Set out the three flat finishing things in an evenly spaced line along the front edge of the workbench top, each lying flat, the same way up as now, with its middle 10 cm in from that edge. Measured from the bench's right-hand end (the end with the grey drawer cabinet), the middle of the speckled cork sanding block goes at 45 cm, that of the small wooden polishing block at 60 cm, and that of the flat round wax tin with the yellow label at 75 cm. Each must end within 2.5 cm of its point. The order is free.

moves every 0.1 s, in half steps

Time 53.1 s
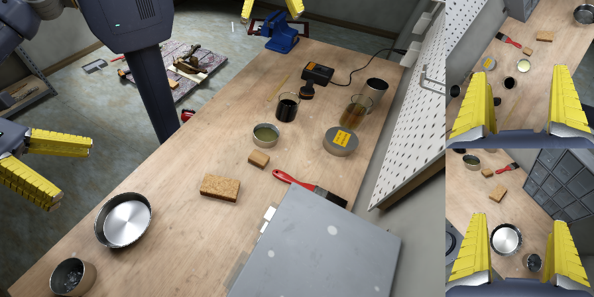C553 R428593307582557492507476403110e309595348 L530570408507575434400506496110e578562506

hold
L511510493500498500500
L524524483502496501500
L543542472501492503500
L556558461501490503500
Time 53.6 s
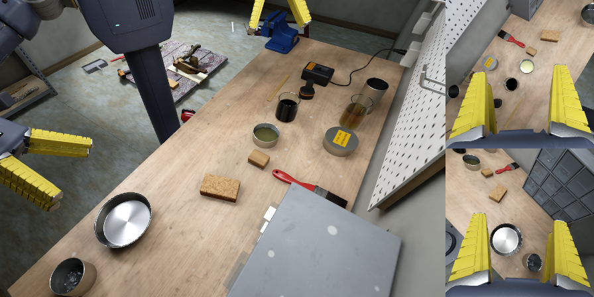C553 R427593307582557492507476403110e309595348 L537576404509575435400505492110e578565506

L567566454504488501500
L570570451504486501500
L571570449503484503500
L570570451503482503500
L571570449504482501500
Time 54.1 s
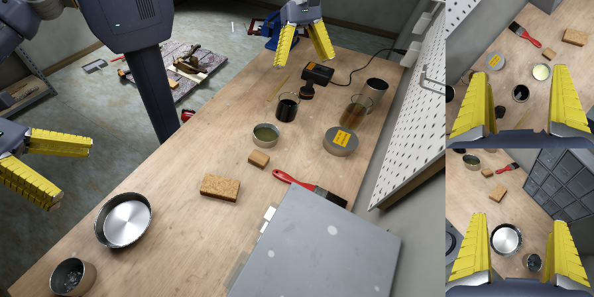C553 R428593307582557492507476403110e309595348 L555595391515578440402502479110e577574504

L570572451504482501500
L572572452503482503500
L572570452503482503500
L571572449504482501500
L570570451504482501500
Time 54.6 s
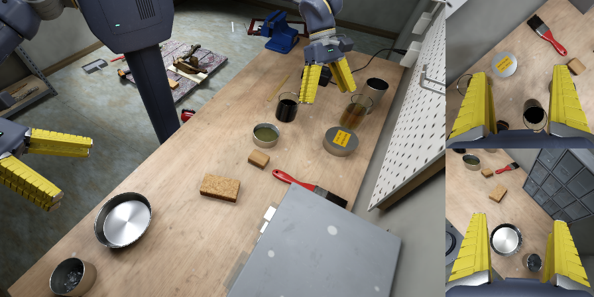C553 R428593307582557492507476403110e309595348 L575614378521581446407501464110e576583495

L569574455504484501500
L568576459504484501500
L561578467504486501500
L552574477502488501500
L540564488500490500500
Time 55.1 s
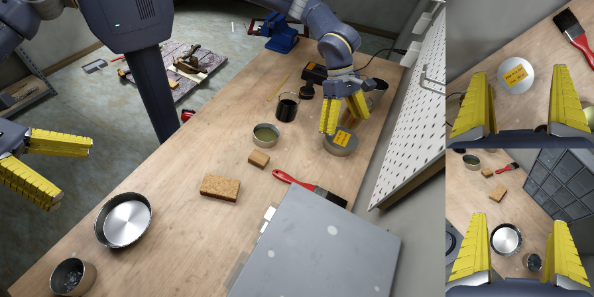C553 R428593307582557492507476403110e309595348 L591634370525584452412500453110e573591484

L529554495500494500500
L521538500500496500500
L512526502
L506514502
hold
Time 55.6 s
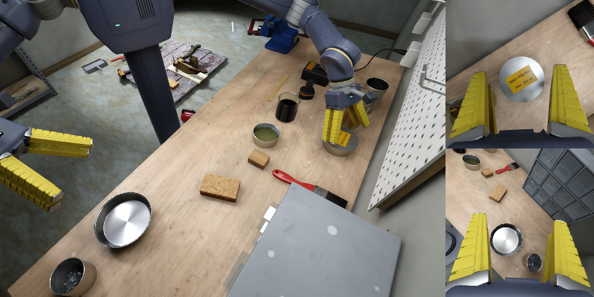C553 R428593307582557492507476403110e309595348 L595642370526584453413500451110e571596483

hold
L500504500
L500520500
L498538499
L498546499
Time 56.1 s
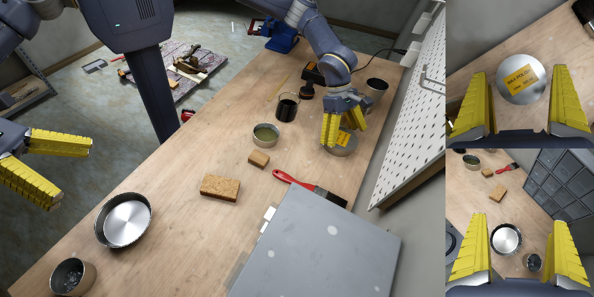C553 R428593307582557492507476403110e309595348 L595648370526584453413500451110e570598483

L500542500
L500530500
L500516500501500498460
L500508500501500498460
L500506500500500500460
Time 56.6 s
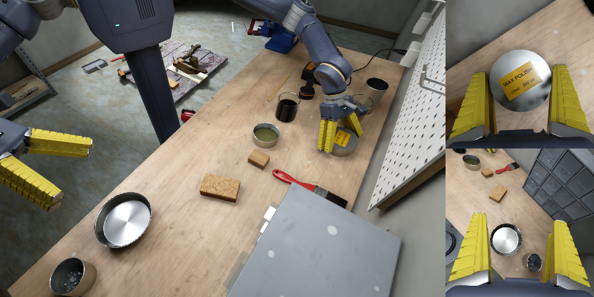C553 R428593307582557492507476403110e309595348 L595654370527584453413501451105e569601483

hold
L499502502500500500460
L499500502500500500490
L500500500500500500490
L501500498500500500490
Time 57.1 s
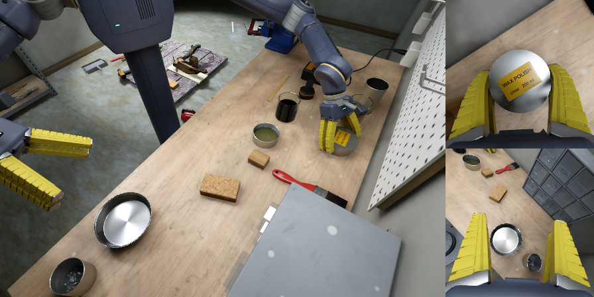C553 R428593307582557492507476403110e309595348 L595654370527584453413500451096e569601483

L500498500
L497486501
L495472503
L489458503
L484452505
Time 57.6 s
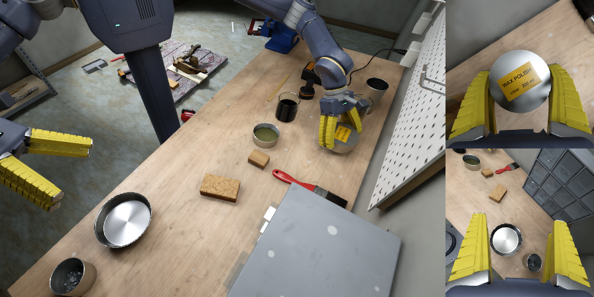C553 R428593307582557492507476403110e309595348 L593648370527584453413500451096e570599484

L484454505
L486464506
L489474503
L493482502
L497490501
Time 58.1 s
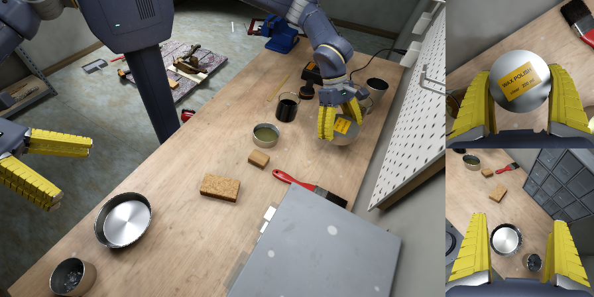C553 R428593307582557492507476403110e309595348 L590640371527584453413500451096e572595485

hold
hold
hold
L477496499500506500500
L452490499500512500500
L427484500501520498500
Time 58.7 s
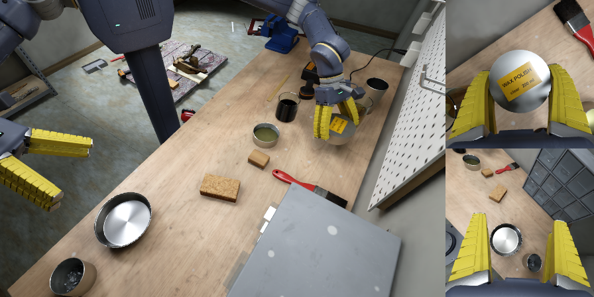C553 R428593307582557492507476403110e309595348 L585639371525584452411500455096e572595486

L410482498500526500500
L399482499499532502500
L396482502499534502500
L397484507500536500500
L398488511500538500500
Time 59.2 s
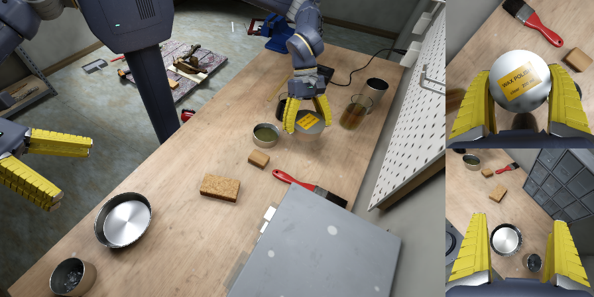C553 R428593307582557492507476403110e309595348 L559635371511584446402501481096e572594487

L402492519499538502500
L404496526501538503500
L408500531501538503500
L411504536501538503500
L413508541499536502500
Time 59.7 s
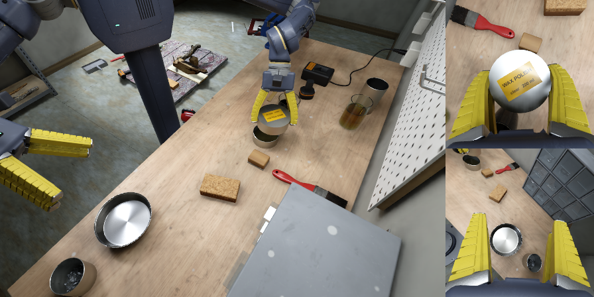C553 R428593307582557492507476403110e309595348 L534634378492584446401501516096e572595489

L414510544500536500500
L413512548500538500500
L414514552501538503500
L413516556501538503500e499502508
L413516554502536501500
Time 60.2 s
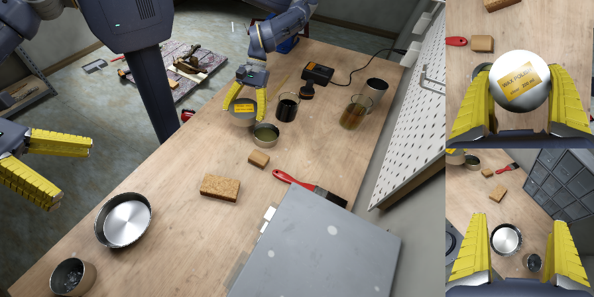C553 R428593307582557492507476403110e309595348 L511638391474584451412501548096e572596492

L413518554502534501500
L418522552501530503500
L437534541499526502500
L455548530500522500500
L476548515500512500500
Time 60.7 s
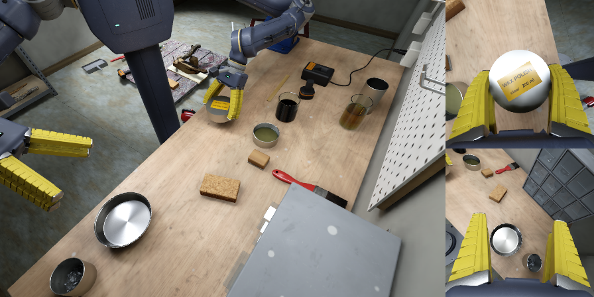C553 R428593307582557492507476403110e309595348 L492646403463584460428501569096e570602492

L492544506502504501500
L497532501500502500500
L500520500500500500510
L500508500
L500502500500500500500
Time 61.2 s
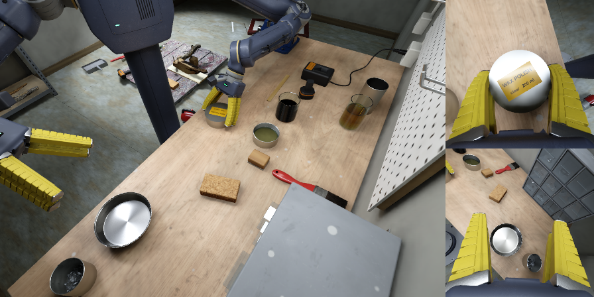C553 R428593307582557492507476403110e309595348 L491654403462584461429500570103e568605493

hold
hold
hold
L503478503
L506454502
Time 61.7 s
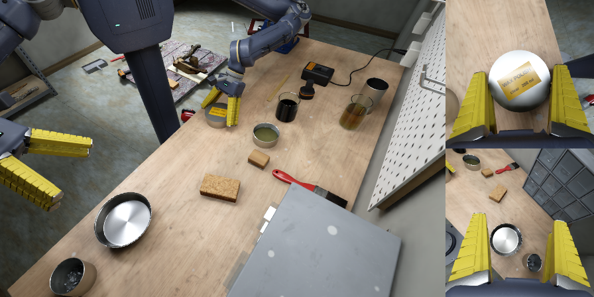C553 R428593307582557492507476403110e309595348 L491652404462584461429500570110e569604493

L513434494500498500500
L523426482500496500500
L537444455500494500500
L550470430500494500463
L557490415499492502500
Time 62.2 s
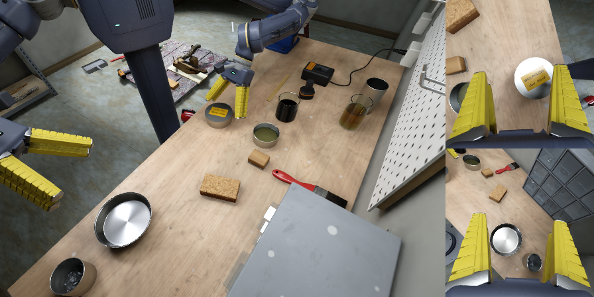C553 R428593307582557492507476403110e309595348 L499638395463584459426500568110e571597488

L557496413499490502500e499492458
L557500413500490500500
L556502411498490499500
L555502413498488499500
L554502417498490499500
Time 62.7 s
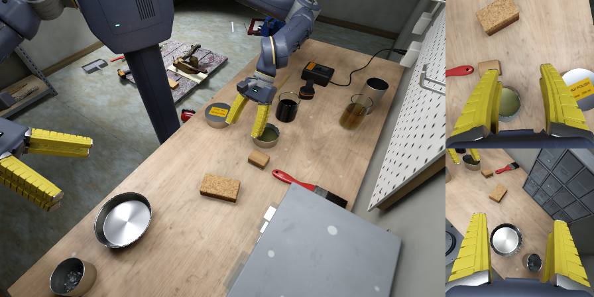C553 R428593307582557492507476403110e309594348 L514637372466583456421499561073e570596476

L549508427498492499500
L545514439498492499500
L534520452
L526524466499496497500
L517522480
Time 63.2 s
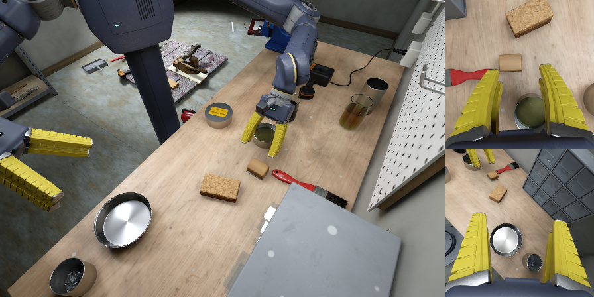C553 R428593307582557492507476403110e309594348 L525641357468583454418499557073e567597466

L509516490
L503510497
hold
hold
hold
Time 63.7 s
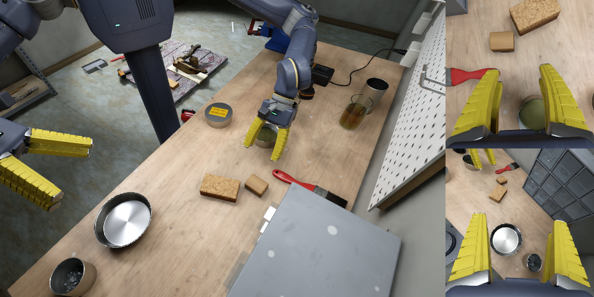C553 R428593307582557492507476403110e309595348 L526643355469583454417500556073e567598466

L499500485500502500510
L493500468500504500500
L489502450500506500500
L488506439500506500500
L487514441500506500500
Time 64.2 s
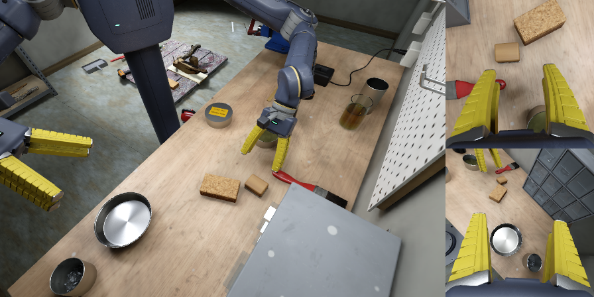C553 R428593307582557492507476403110e309595348 L524644346467583455420500560084e563598456

L487524450500504500500
L489532469
L492534485498500499460
L496526494498500499460
L497516495500500500460
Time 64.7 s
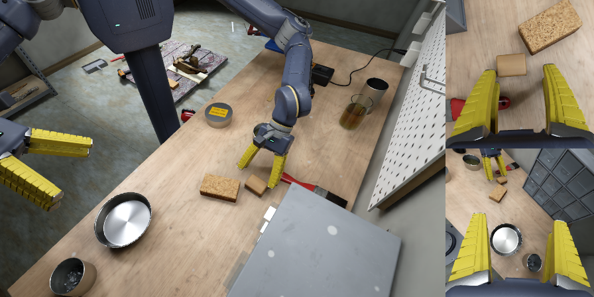C553 R428593307582557492507476403110e309595348 L522651338466583456421500561084e558601449

L497508497
L498504499500500500460
L500500500500500500460
L500500500500500500490
L500502500500500500490
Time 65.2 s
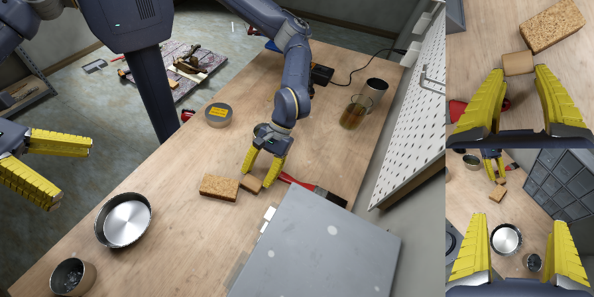C553 R428593307582557492507476403110e309595348 L522652338466583456421500561056e558602449

L499500502500500500490
L497488501500500500490
L495474503
L490460505
L486454510
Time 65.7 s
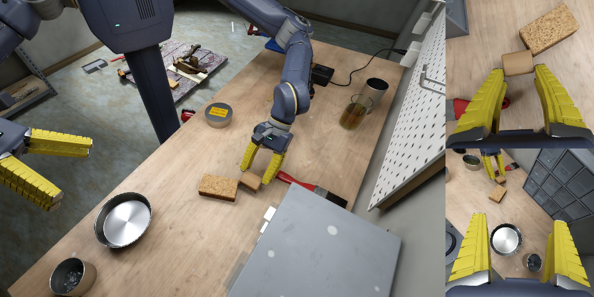C553 R428593307582557492507476403110e309595348 L521647338466583455421500561056e559600449

L486456510
L489464509
L490474505
L492484504
L497492501
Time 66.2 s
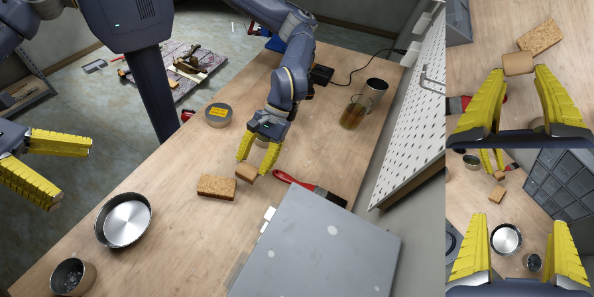C553 R428593307582557492507476403110e309595348 L518639340466583455421500561056e561596449

hold
L500500500
hold
L497500501
L487500513
L473502525
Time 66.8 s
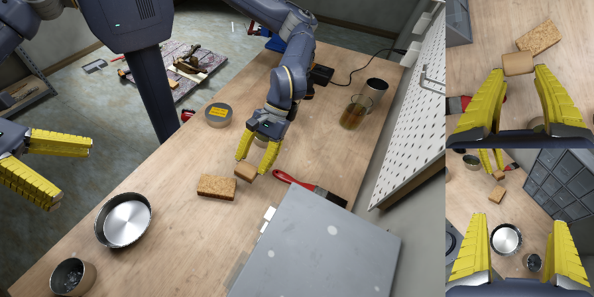C553 R428593307582557492507476403110e309595348 L516639341466583455421500561056e561596450

L458504539
L447508548502502501500
L441512554
L441518554
L442524555500502500500
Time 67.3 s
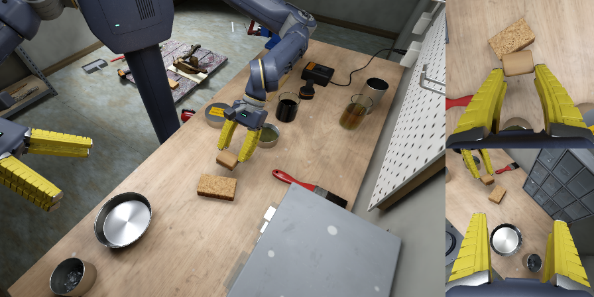C553 R428593307582557492507476403110e309595348 L502641354466583456421500562056e562599456

L443526553
L441524553501504503500
L441520554
L441516554
L441512553
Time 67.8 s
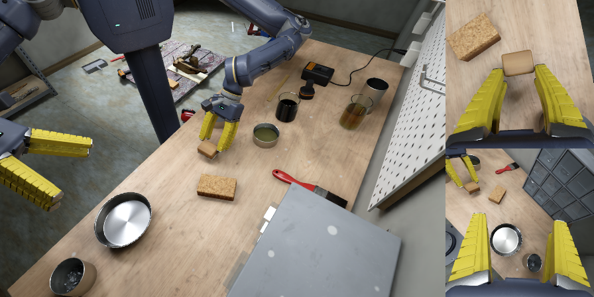C553 R428593307582557492507476403110e309595348 L487647368464583457422500563056e561606461

L447508548500502500500
L456508540
L467516531
L476520522
L486518512
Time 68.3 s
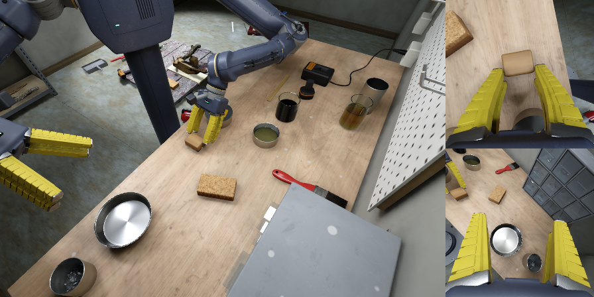C553 R428593307582557492507476403110e309595348 L476651378464583457423500564056e559611462

L492514506500500500523
hold
hold
hold
hold
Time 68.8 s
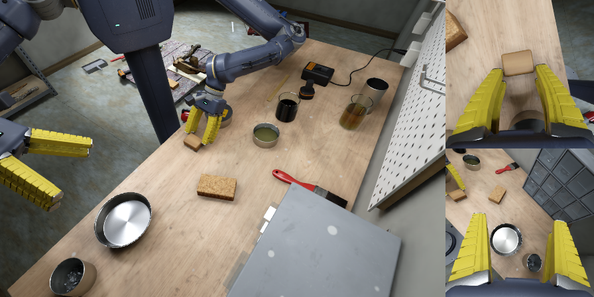C553 R428593307582557492507476403110e309595348 L475652379464583457423500564064e559612463

hold
hold
hold
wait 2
R517512506501502503478 L503478503
R538524512503504505500 L504452506
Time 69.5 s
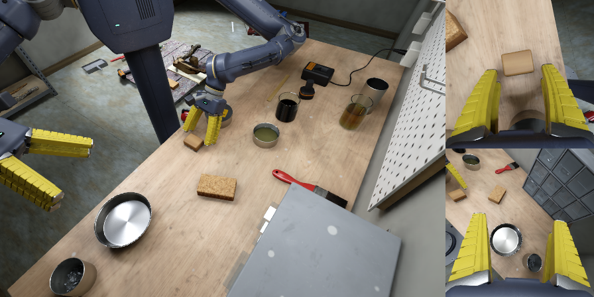C553 R429594307582557492507476403110e310595347 L475651379464583457423500564080e559611462

R559536519506506506500 L506426508503500499500
R569544522508508509500 L505410512
R578550525509508511500 L503404518503500497500
R582552526508510513500 L498412525504502495530
R582554526508510513500 L495424523503502497500
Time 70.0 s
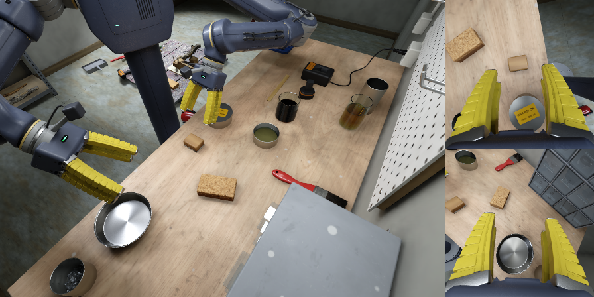C553 R448606314575565491502484401088e326601341 L476628383466584458423501564080e564597457

R582552526510512514500 L493440523504500499500
R584552527510512514500 L494456519504500499500
R584552527510512514500 L496468513
R581554528510510514500 L498484508
R579556528510510514500e594520496
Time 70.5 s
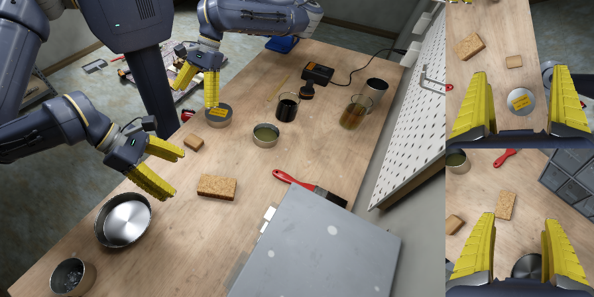C553 R470620321566575491494493400088e351605337 L474617387467586460423500564110e565589454

R576560526508510513500e590524502
R569562526506510513500e582522507
R557558525507508511500
R546554521506506508500
R532548517503504505500
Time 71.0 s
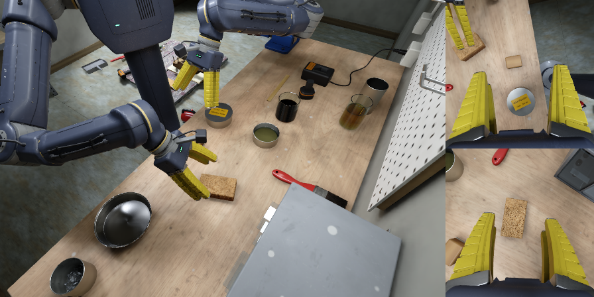C553 R487636328556582492486500401088e371611339 L474617387467586460423500564110e565590454

R523540514501504503500
R514528509
R508518507
R503508503
hold
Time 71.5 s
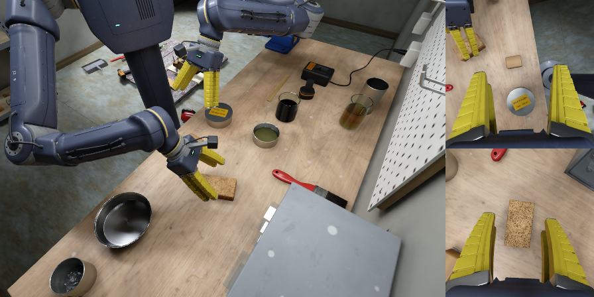C553 R491643330555583491485500401088e374615341 L474617387467586460423500564110e565590454

hold
R504518499500502500500
R509534499500504500500
R509540499500506500500
R507534498500504500460
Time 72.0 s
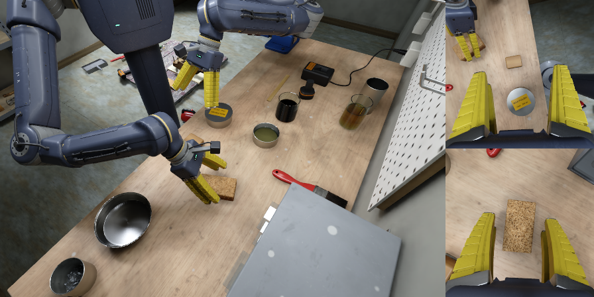C553 R492649330555583490482500402088e375618343 L474617387467586460423500564110e565590454

R506526500500502500460
R504516499500500500460
R502508501
R500502500500500500460
R500500500500500500460
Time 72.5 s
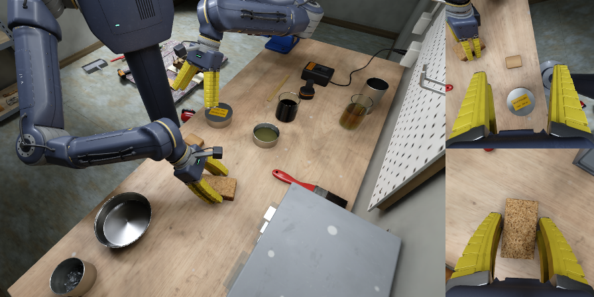C553 R493653330555583490481500402062e376619344 L474617387467586460423500564110e565590454

R500500500500500500460
R500500500500500500490
R500498500500500500490
R498488499500500500490
R496474501
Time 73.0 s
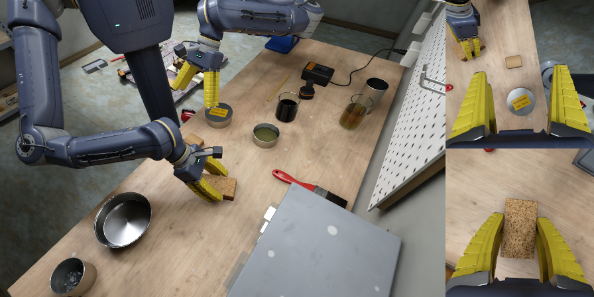C553 R493652330555583490481500402060e376619344 L474617387467586460423500564110e565590454

R488460505
R484454505
R482456505
R484466503e490488491
R491474503
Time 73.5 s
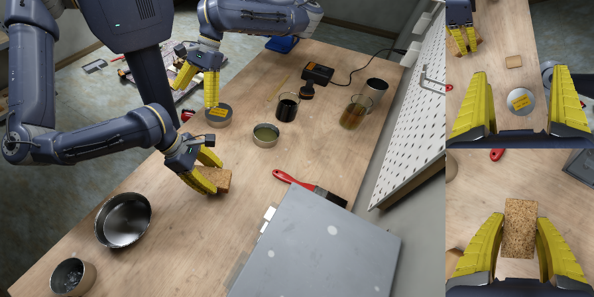C553 R489641331555583490481500402059e373614341 L474617387467586460423500564110e565590454

R495484503
R497490501
hold
hold
hold
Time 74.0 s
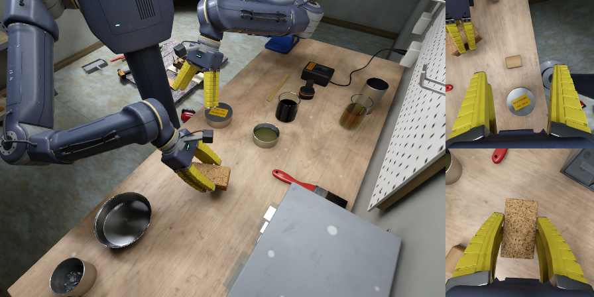C553 R488639331555583490481500402059e373613340 L474617387467586460423500564110e565590454

R479498506
R456494513500498500500
R433492518500494500500
R421492523500492500500
R412498526500492500500
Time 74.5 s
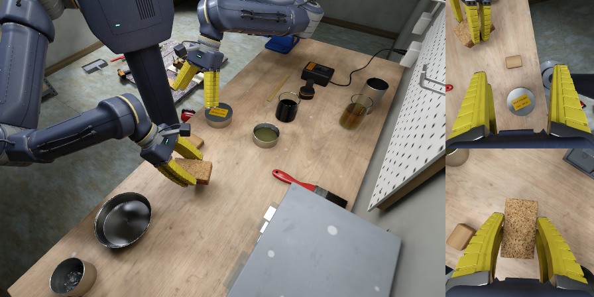C553 R473637336556583491485500401059e360613340 L474617387467586460423500564110e565590454

R407508529500492500500
R409516528502492501500
R416524526502492501500
R437538520
R460550512499496502500
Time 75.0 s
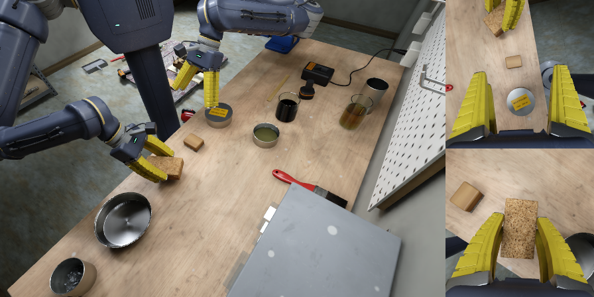C553 R452644342556583495491500400059e336614345 L474617387467586460423500564110e565590454

R481550507
R493542502500498500500
R497530501
R500520500500500500525
hold
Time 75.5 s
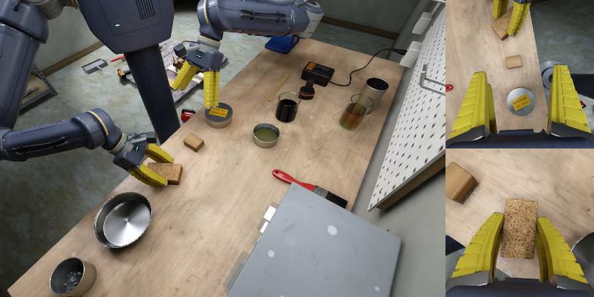C553 R450652342556583495492500400059e332618348 L474617387467586460423500564110e565590454

R500502500
hold
hold
hold
hold
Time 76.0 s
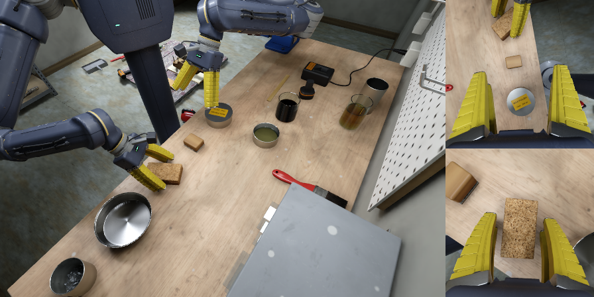C553 R450653342556583495492499400084e332618349 L474617387467586460423500564110e565590454

hold
R498480499
R496458501
R491434501
R487420506501500503500
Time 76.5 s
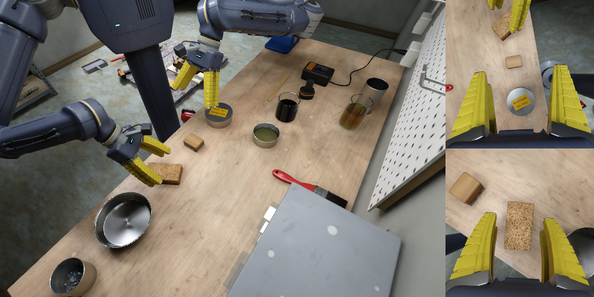C553 R449642342556583495492499400084e332614346 L474617387467586460423500564110e565590454

R481414515e502458475
R475416526503500505526
R472428535
R472440541501500504500
R473454540501500504500
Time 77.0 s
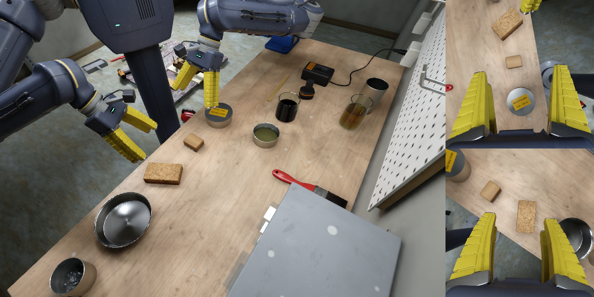C553 R442623351553585495491499400090e331603341 L474617387467586460423500564110e565590454

R477462533
R484472524501498503500
R488482517
R495490509
R499496504502500501500
